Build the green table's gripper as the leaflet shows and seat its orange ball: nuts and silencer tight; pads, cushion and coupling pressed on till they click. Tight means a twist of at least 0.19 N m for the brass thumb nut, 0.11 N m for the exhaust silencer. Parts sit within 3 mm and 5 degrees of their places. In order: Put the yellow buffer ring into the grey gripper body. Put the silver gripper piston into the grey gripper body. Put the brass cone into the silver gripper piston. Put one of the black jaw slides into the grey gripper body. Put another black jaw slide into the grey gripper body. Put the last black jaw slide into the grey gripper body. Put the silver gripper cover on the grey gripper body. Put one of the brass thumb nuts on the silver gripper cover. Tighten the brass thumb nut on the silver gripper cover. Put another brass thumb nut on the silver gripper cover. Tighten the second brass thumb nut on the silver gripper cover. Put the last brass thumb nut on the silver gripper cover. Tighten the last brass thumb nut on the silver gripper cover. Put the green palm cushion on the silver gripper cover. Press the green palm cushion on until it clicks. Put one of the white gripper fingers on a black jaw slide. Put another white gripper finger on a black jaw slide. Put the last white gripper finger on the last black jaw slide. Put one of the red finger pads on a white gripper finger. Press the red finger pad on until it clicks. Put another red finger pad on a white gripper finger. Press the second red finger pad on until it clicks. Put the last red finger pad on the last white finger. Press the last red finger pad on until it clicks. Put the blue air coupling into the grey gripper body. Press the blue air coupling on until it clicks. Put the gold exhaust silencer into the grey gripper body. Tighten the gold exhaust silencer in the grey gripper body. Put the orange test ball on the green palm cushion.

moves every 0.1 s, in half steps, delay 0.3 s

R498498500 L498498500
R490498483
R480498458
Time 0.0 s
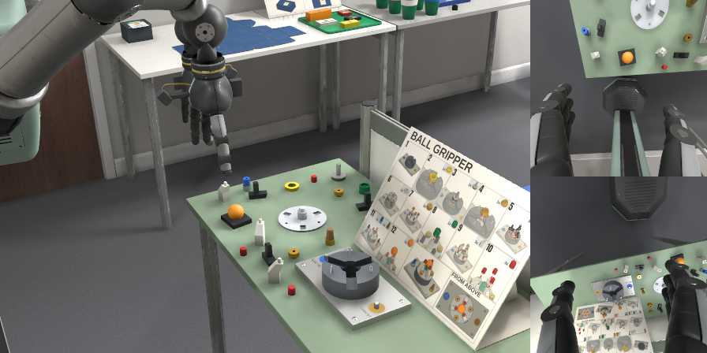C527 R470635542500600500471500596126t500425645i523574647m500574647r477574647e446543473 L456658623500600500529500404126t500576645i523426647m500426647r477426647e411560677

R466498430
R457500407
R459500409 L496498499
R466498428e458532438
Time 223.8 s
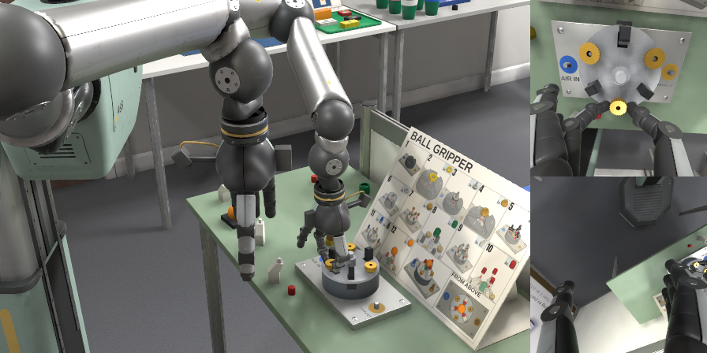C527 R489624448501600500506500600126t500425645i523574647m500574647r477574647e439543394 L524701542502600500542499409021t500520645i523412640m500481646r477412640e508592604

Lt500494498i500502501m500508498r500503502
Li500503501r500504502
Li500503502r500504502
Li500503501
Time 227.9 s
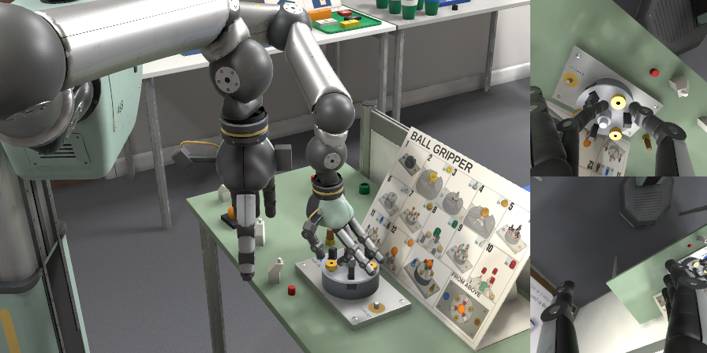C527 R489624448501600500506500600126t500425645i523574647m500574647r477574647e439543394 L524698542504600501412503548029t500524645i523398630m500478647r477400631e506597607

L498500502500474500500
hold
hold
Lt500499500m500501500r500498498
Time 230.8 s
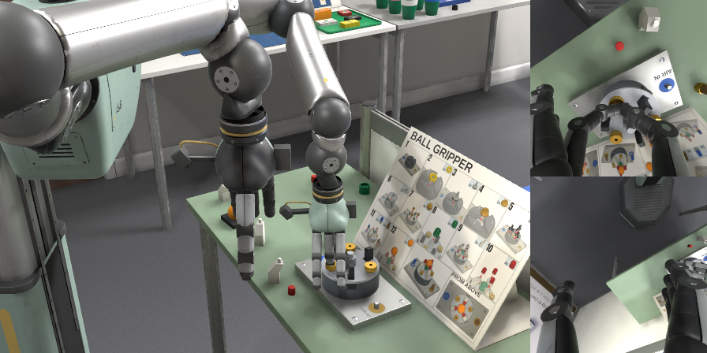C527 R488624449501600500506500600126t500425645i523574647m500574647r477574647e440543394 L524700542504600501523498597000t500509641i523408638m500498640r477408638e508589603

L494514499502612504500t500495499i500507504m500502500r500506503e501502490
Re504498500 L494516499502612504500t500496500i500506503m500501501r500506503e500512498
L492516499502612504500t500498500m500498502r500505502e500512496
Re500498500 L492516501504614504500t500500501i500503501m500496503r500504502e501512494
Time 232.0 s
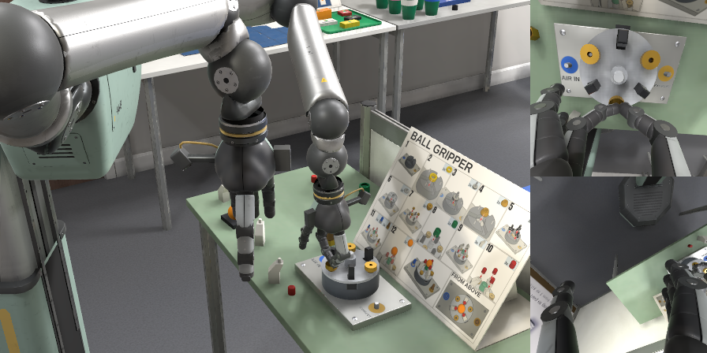C527 R488624448501600500506500600126t500425645i523574647m500574647r477574647e439543394 L524700541505600501534499406000t500509642i523417643m500496641r477417643e509582598

L497518508506612501500t500502501m500496503e501506490
L497518508506614501500t500502502i500498499m500494504r500498499
L499516508506610501500t500502502i500496498r500496497
L499504506504576502500i500498499r500496497
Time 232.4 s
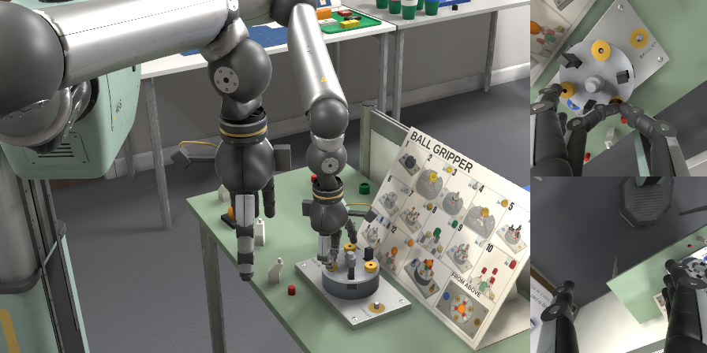C527 R488624448501600500506500600126t500425645i523574647m500574647r477574647e440542394 L524700541504600500452503413000t500509642i523416642m500495641r477416642e509582598

L499490506r500496497
L499488506500506500500t500502502i500497498m500494503r500496498
Lt500505502i500486490m500494503r500486490
Lt500505501i500488491
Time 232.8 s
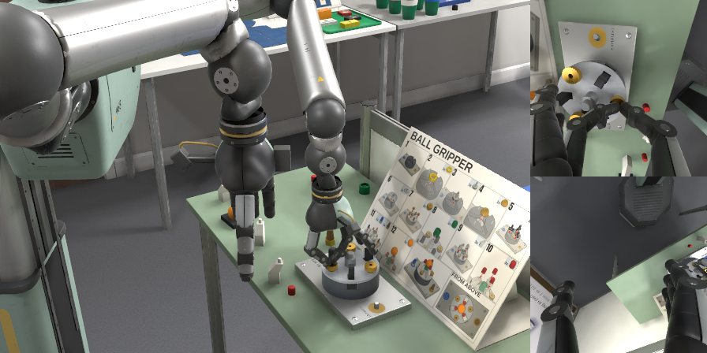C527 R488624448500600500506500600126t500425645i523574647m500574647r477574647e440543394 L524699541505600501409505460000t500510643i523411640m500493643r477412640e509577595

L496496500t500504501i500491493
Lt500502500m500499500
Li500496497
L498500502500492500500i500498498r500499499
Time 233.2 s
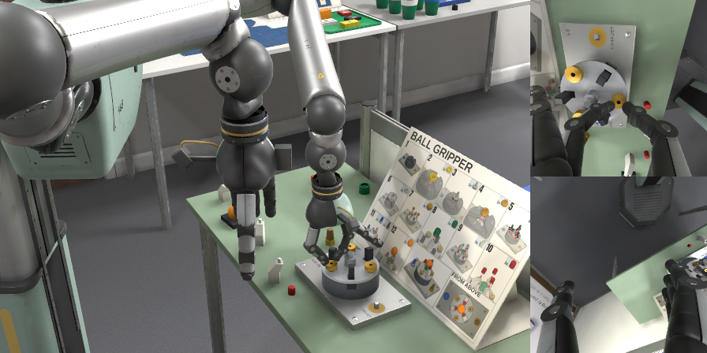C527 R488624449501600500506500600126t500425645i523574647m500574647r477574647e439543394 L524698542505600501408505460011t500515645i523400632m500487647r477400631e509576596

L498500502498452500500
L498500502496412498500
L498500504496394498500i500498498
L498500502496388498500
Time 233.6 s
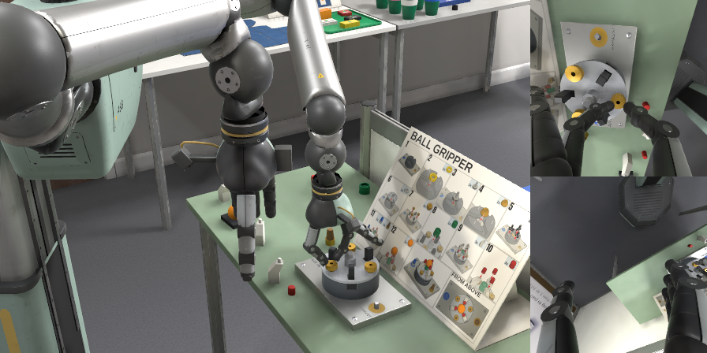C527 R489624448500600500506500600126t500425645i523574647m500574647r477574647e439543394 L524698542504600501412504454012t500516645i523399630m500486647r477398630e509576596

L498500502496388498500
L498500502496390498500
L498498502496390498500
L498498500496388498500
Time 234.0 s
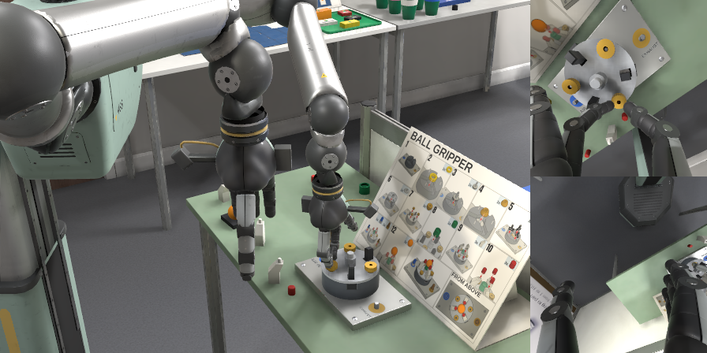C527 R489624448501600500506500600126t500425645i523574647m500574647r477574647e439543394 L524698542504600501473502404012t500516645i523399631m500486647r477398629e509583600

L498500502496388498500e497522506
L498500502496390498500
L498498500498390498500
L498500502498388498500
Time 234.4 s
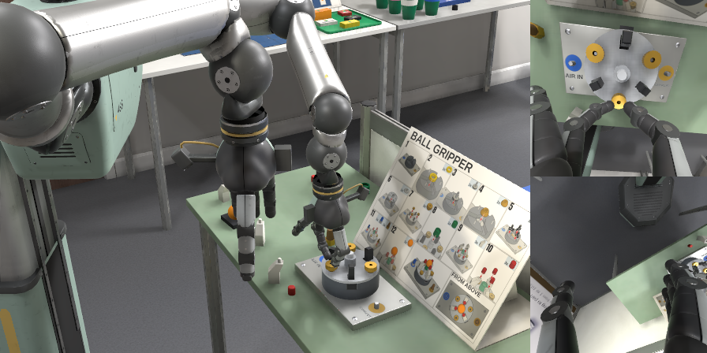C527 R489624448501600500506500600126t500425645i523574647m500574647r477574647e439543394 L524698542504600501555499416012t500516645i523399631m500486647r477398629e508590604

L498500502496388498500
L498500502496390496500e498506502
L498498502496390498500e502496496
L498496500496388498500e502496496
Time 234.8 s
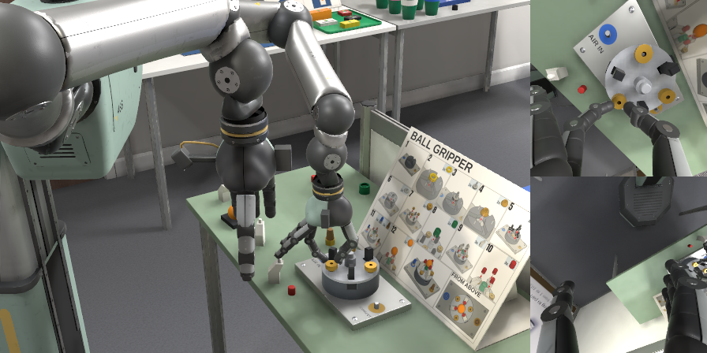C527 R489624448501600500506500600126t500425645i523574647m500574647r477574647e439543394 L524698542504600501599496486012t500516645i523399631m500486647r477398629e507595606

L496500502496388498500e500504498
L498500500496388498500e502498496
L498500502496388498500e500504498
L498498502496388498500e500502500
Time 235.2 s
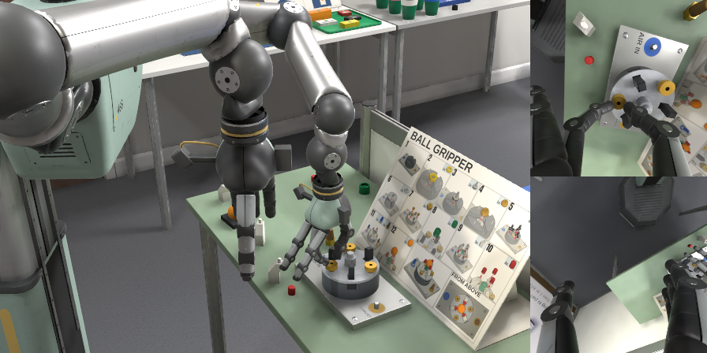C527 R489624448501600500506500600126t500425645i523574647m500574647r477574647e439543394 L524698542504600501576496565012t500516645i523399631m500486647r477398629e506596606

L498498502496388498500e500500500
L498498502496390498500e500504498
L498500502496390498500e500500500
L498500502496388498500e500500500
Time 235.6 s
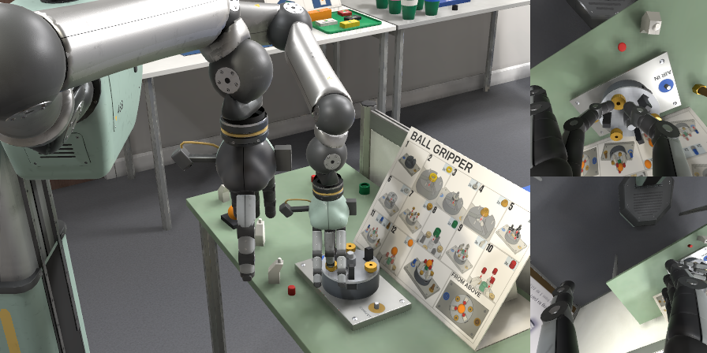C527 R489624448500600500506500600126t500425645i523574647m500574647r477574647e439543394 L524698542504600501500499600012t500516645i523399631m500486647r477397629e506597606

L498498500496388496500e500498500
L496500502496388498500
L498500502496388498500e494522505
L498504502496396498500
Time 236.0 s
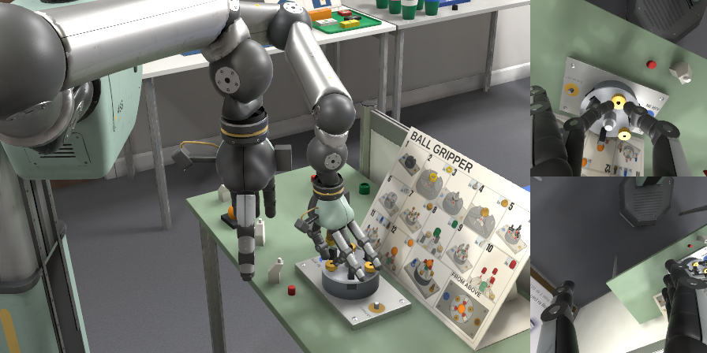C527 R489624448501600500506500600126t500425645i523574647m500574647r477574647e439543394 L524698542504600501425502566012t500516645i523399631m500486647r477397629e506596606

L498514502498436498500
L498526502500486500500
R498498502 L496524504502546502500e503498492
L492522505504590504500t500499500m500497503e507486487
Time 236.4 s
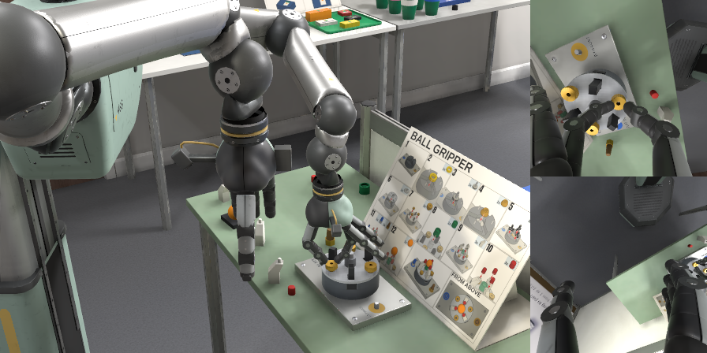C527 R489624448500600500506500600126t500425645i523574647m500574647r477574647e439543394 L524698541504600500400504494012t500516645i523399631m500487646r477397629e505600608

L494522505504610504500e507484487
L494522505504614504500m500496504e507482487
L495522507504614504500m500495505e505486489
L495522507506614503500t500498500e503494490
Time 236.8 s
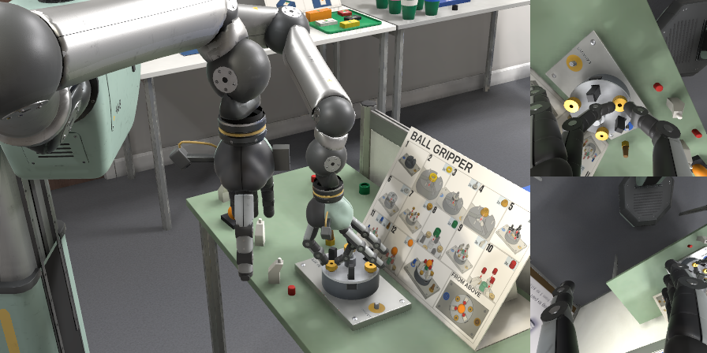C527 R488624448501600500506500600126t500425645i523574647m500574647r477574647e439543394 L524699541505600501406504534011t500517645i523399631m500488644r477397629e506599606

L495522509506614503500m500494506e504492485
L497522508506614503500m500492506e506486481
L497522510506614501500t500497500m500491507e506482481
L499524510506614501500m500490507e506484477
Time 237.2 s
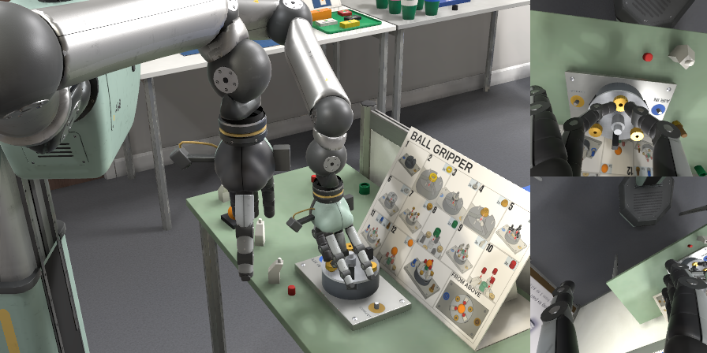C527 R488624448501600500506500600126t500425645i523574647m500574647r477574647e440542394 L524699541505600500464501593010t500517645i523399631m500489644r477397629e507593605

L499524510506614501500t500497500m500489507e505486475
L499524510506614501500m500488507e505484475
L501526510506612501500m500487507e504490477
L503526510506614501500m500486507e502502484
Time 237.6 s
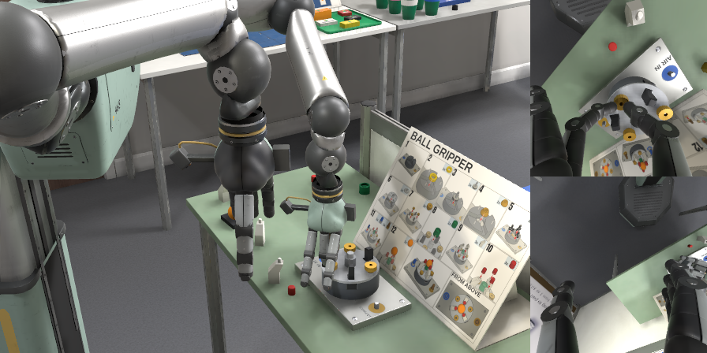C527 R488623448501600500506500600126t500425645i523574647m500574647r477574647e440542394 L524699541504600500547498588007t500515645i523399631m500490645r477397629e508587602

Re500500502 L503526508506614501500m500485507e501514492
Re498502500 L501526510506614501500e500518496
L501526510506614499500t500501500m500485507e500516496
L501526508504614500500m500485507e500520498
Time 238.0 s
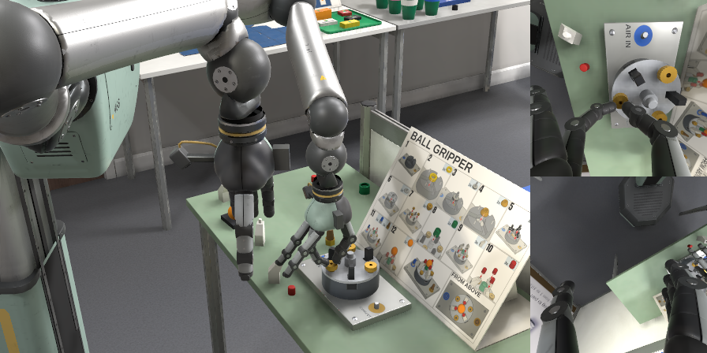C527 R488624448501600500506500600126t500425645i523574647m500574647r477574647e440542394 L524699541504600500597496523007t500514645i523399631m500489645r477397629e509582599

L499526508504614500500t500502500m500485507e501514494
Re500504500 L501526508504612500500e500514496
L501522506504614500500t500502500m500489505e500512496
L493516507504616502500t500504502m500506498e501508494
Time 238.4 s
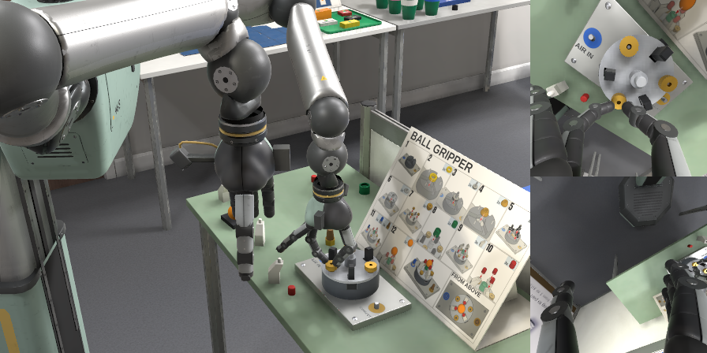C527 R488624448501600500506500600126t500425645i523574647m500574647r477574647e440542394 L524699541503600501581498442010t500514645i523399631m500487645r477397629e509583599

L491508507504614502500t500501501m500512495e500506498
L495504507504614500500t500499500m500512494e500508500
L499502506504614500500t500498500m500509496e500500498
Re504504502 L504500504504616500500t500497500m500508496e500504502
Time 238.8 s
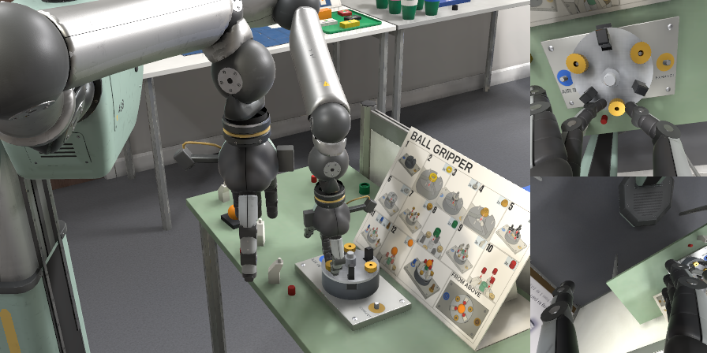C527 R489624448500600500506500600126t500425645i523574647m500574647r477574647e440542394 L524702541504600501510501400024t500518645i523399631m500477651r477397629e509583598

L512500501502616502500t500497499m500507496
L512500497500606504500
L506484495500568502500t500497499m500509496
L501470494t500495498m500508496
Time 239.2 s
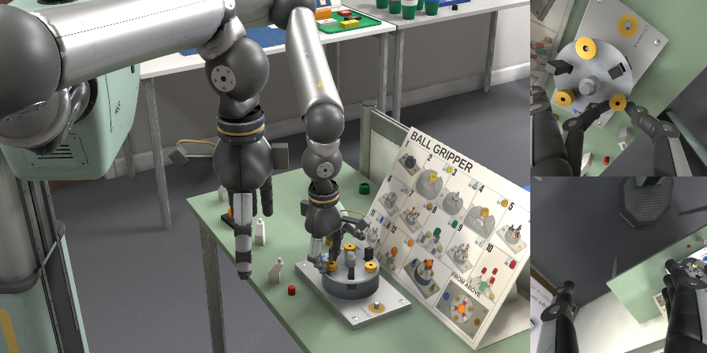C527 R488623449501600500505500600126t500425645i523574647m500574647r477574647e439543394 L523702543505600502432505427018t500518646i523399631m500482648r477397629e509584598

L501472492498508498500m500509496
Lt500494498
Lt500498499m500499501
Lt500500501m500495503
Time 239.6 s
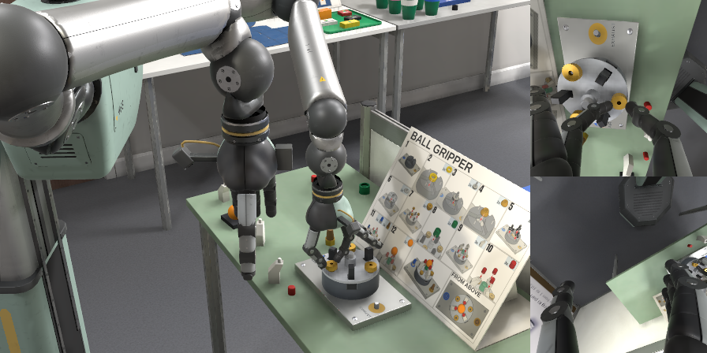C527 R489624449500600500506500600126t500425645i523574647m500574647r477574647e439543394 L524699542504600501409504459013t500518645i523399631m500487645r477397629e509579597

Lt500501501
hold
L496500502
hold
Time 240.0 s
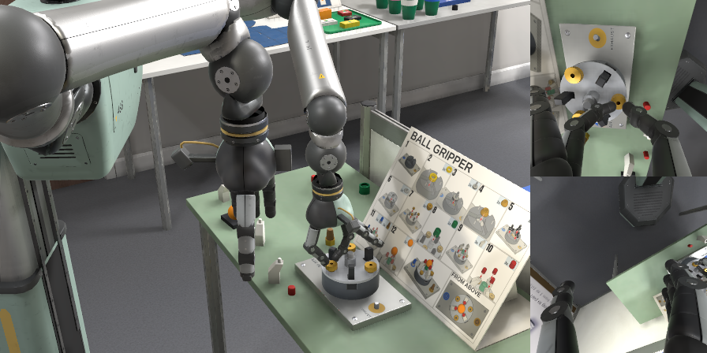C527 R489624448501600500506500600126t500425645i523574647m500574647r477574647e439543394 L524698542504600501408504460009t500515645i523399631m500488646r477397629e509578597

hold
hold
L500498502498452500500m500499500
L500498502496404500500
L498498504496390498500
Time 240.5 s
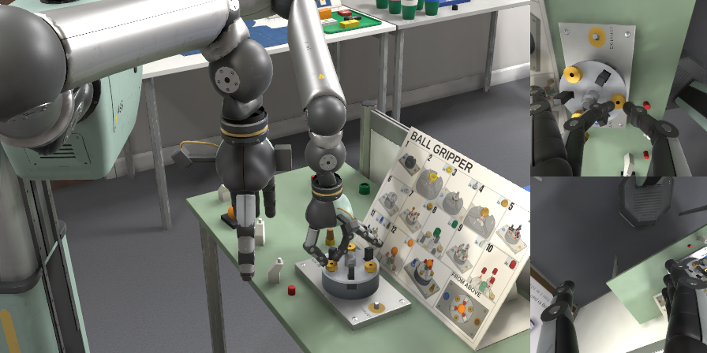C527 R489624448501600500506500600126t500425645i523574647m500574647r477574647e439543394 L524698542504600501408504460011t500515645i523399631m500487646r477397629e509578597

L498500504496390498500
L498500500496390498500
L498498500496388498500
L498498502496388496500
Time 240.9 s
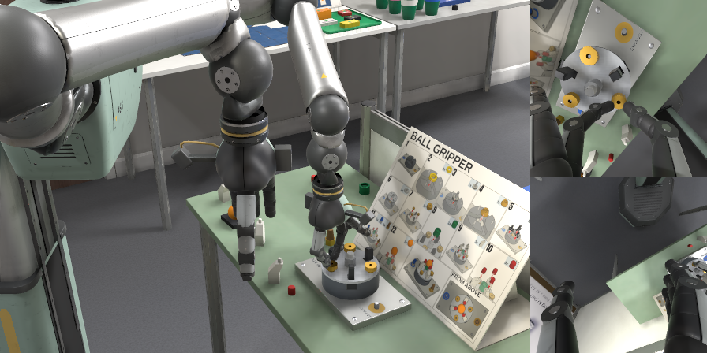C527 R489624448501600500506500600126t500425645i523574647m500574647r477574647e439543394 L524698542504600501445503417012t500516645i523399631m500486646r477397629e509583601

L498500502496390498500
L498500500496388498500
L498500502498388498500e496526500
L498498502496388498500
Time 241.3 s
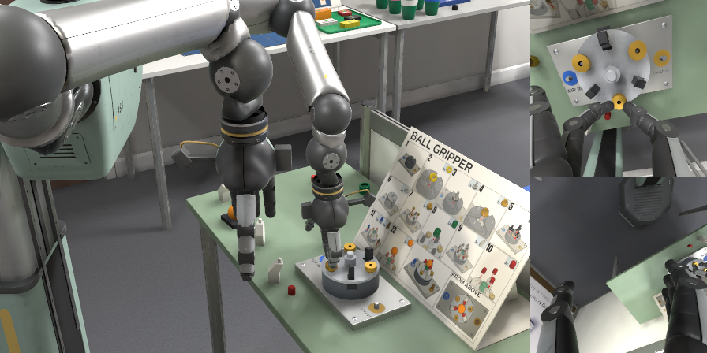C527 R489624448501600500506500600126t500425645i523574647m500574647r477574647e439543394 L524698542504600501526499403012t500516645i523399631m500486646r477397629e508590605

L498498502496390498500
L498500502496390498500e500504498
L498500500496388498500
L498498500496388498500e503494492
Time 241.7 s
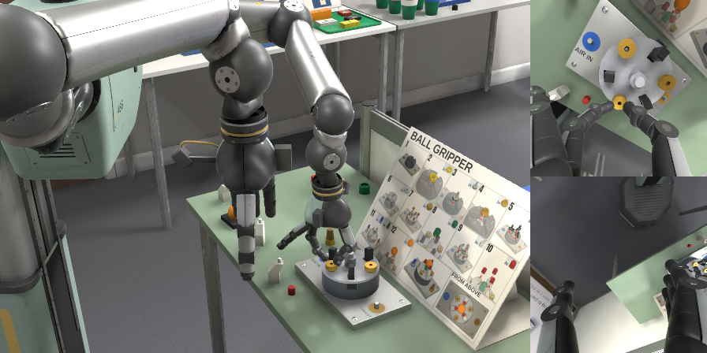C527 R489624448501600500506500600126t500425645i523574647m500574647r477574647e439543394 L524698542504600501590497456012t500516645i523399631m500486646r477397629e506596607

L498500502496390498500
L498496500496390498500e502496496
L496500502496388498500e502498496
L500498502496388498500e502496496
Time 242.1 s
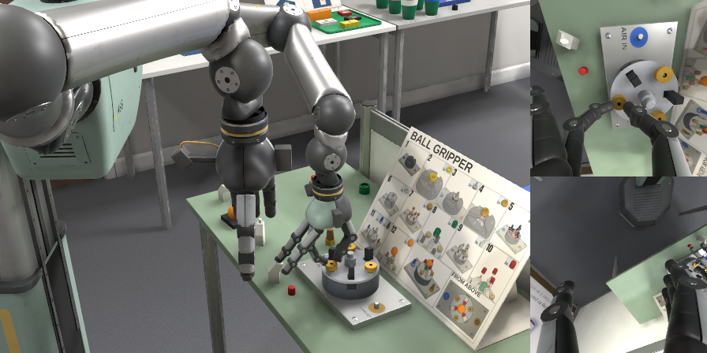C527 R489624448501600500506500600126t500425645i523574647m500574647r477574647e439543394 L524698542504600501592496539012t500516645i523399631m500486646r477397629e506597607

L498500502496388498500e500502498
L498498502496388498500e502496496
L496498502496390498500e500502500
L498498502496388498500e500502500
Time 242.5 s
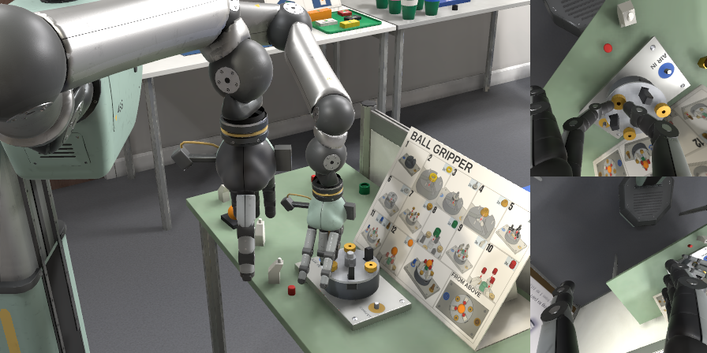C527 R489624448500600500506500600126t500425645i523574647m500574647r477574647e439543394 L524698542504600501532498595012t500516645i523399631m500486646r477397629e506596606

L496500502496388498500e500504498
L498498502496390498500
L498500502496388498500e494522505
L498502502496388498500
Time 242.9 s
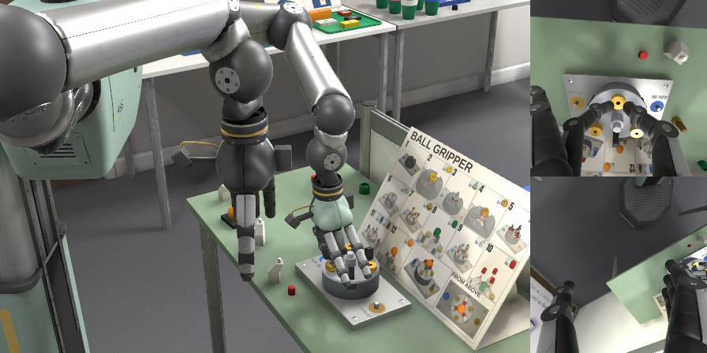C527 R489624448500600500506500600126t500425645i523574647m500574647r477574647e439543394 L524698542504600501449501586012t500516645i523399631m500486646r477397629e506596606

L498504502496398498500
L498514502498436498500
L498526504500486498500
L496524504502544502500m500498502e503498492
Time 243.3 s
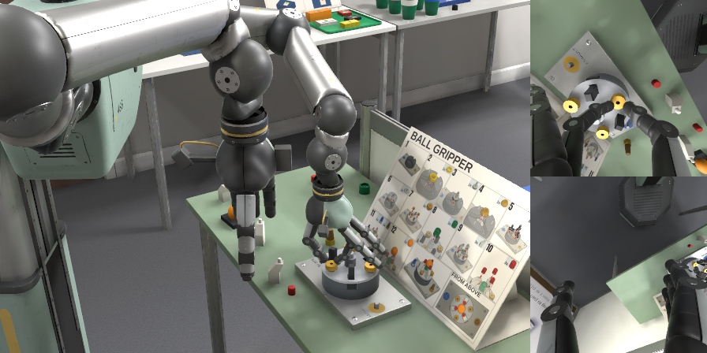C527 R489624448500600500506500600126t500425645i523574647m500574647r477574647e439543394 L524698542504600501402503519012t500516645i523399631m500486646r477397629e505600607

L496524504504590504500e507486487
L496524504504610504500m500497504e507486487
L494524505504614504500m500496505e507484487
L495524507506616503500e507484487
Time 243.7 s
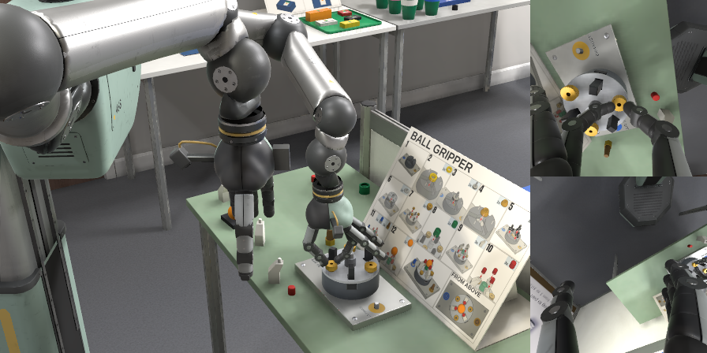C527 R488623448501600500506500600126t500425645i523574647m500574647r477574647e440543394 L524699542505600501400505505011t500516645i523399631m500488644r477397629e505602607

L495524507506614503500m500494506
L495524509506612503500t500498499m500493506
L495524509506614501500m500492506
L497524510506614501500t500497499m500490507
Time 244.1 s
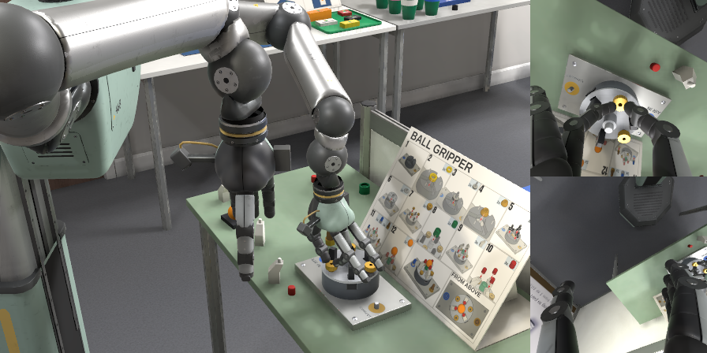C527 R488624448501600500506500600126t500425645i523574647m500574647r477574647e440543394 L524699541505600500437503577010t500517645i523399631m500490644r477397629e507596605

L497524510506614503500t500496499m500489507
L499524512506614501500m500487507e506482479
L499526512506614501500e506478477
L501526512506614501500m500485508e505478473
